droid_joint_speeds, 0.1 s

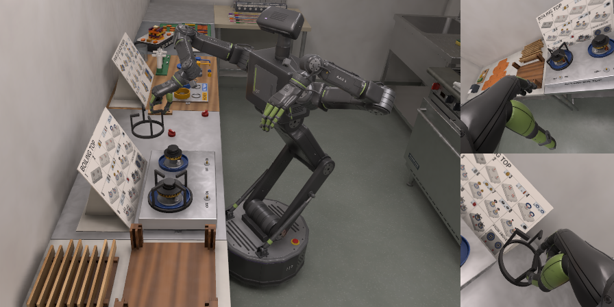R joints 112 35 -106 110 -126 78 -89, 553 -122 211, 24 -4 -97, 96 -15 24, 21, tips 14 21 124, 15 70 125, 6 45 63, -10 42 56, -22 42 51. L joints 34 110 4 120 108 -81 30, 333 375 353, 0 0 -100, -100 0 0, 96, tips 15 12 123, 21 -106 124, 4 -106 125, -13 -107 122, -28 -104 102. Torso joints 403. Base. Camera 1195 1351 1060, -48 -69 -55, -84 54 5

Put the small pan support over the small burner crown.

[0.03, -0.38, 0.20, -0.15, 0.16, -0.23, -0.32, 0.94, 0.000, 0.000, 0.000, 0.000, 0.000, 0.000, 0.000, 0.000, 0.000, 0.000, 0.000, 0.000, 0.000, 0.000, 0.000, 0.00, 0.00, 0.00, 0.00, 0.00, 0.00, 0.00, 0.00, 0.000, 0.000, 0.000, 0.000, 0.000, 0.000, 0.000, 0.000, 0.000, 0.000, 0.000, 0.000, 0.000, 0.000, 0.000, 0.000, 0.000, 0.000, 0.00]
